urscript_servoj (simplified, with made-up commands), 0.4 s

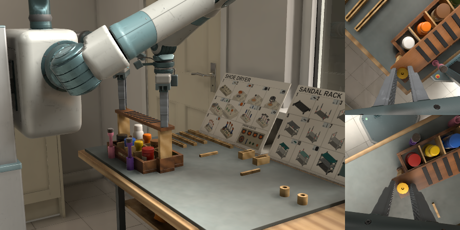R joints 122 20 -119 129 -75 59 131, 426 -62 184, 0 0 -100, 55 83 0, 36. L joints 94 58 -86 136 -84 94 -135, 427 266 186, 0 0 -100, -56 -83 -1, 26. Torso joints 679. Base. Camera -323 -1367 541, 50 84 -22, 86 -52 -1
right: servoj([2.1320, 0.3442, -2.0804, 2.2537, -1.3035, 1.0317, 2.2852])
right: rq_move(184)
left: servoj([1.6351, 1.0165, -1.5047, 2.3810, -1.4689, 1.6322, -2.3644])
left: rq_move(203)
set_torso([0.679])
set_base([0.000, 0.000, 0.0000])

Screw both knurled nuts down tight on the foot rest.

right: servoj([2.0447, 0.3844, -1.9793, 2.2563, -1.3491, 1.1393, 1.2821])
left: servoj([1.6423, 1.0155, -1.5151, 2.3773, -1.4639, 1.6295, -1.3206])
left: rq_move(184)
set_base([0.000, 0.000, 0.0002])
